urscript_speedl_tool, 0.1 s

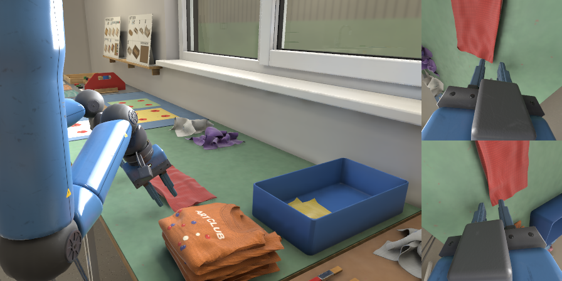R -111 387 734, 37 90 23, 80 -43 41, 30. L -235 388 928, 39 89 24, -75 46 -48, 30. Base. Camera 1209, 0 32 95, 100 0 0

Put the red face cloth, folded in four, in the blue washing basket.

speedl(in_tool([0.044, 0.008, -0.024, 0.24, -0.06, 0.67]), a=5) # right
rq_move(173) # right
speedl(in_tool([-0.039, -0.011, -0.032, -0.12, -0.02, 0.03]), a=5) # left
rq_move(173) # left
set_base([0.000, 0.000, 0.00])
